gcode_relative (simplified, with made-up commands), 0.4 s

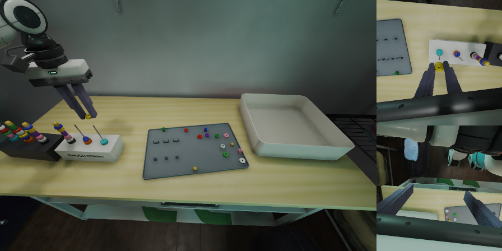R 201 -280 355, 0 0 -100, 0 100 0, 128. L 469 383 213, 0 0 -100, -29 96 -1, 22. Base. Camera 151 9 505, 71 8 -70, 11 -99 0

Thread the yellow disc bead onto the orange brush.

T2 G91 G1 X-11.4 Y59.6 Z7.6 A0.0 B0.0 C0.0 S0.0
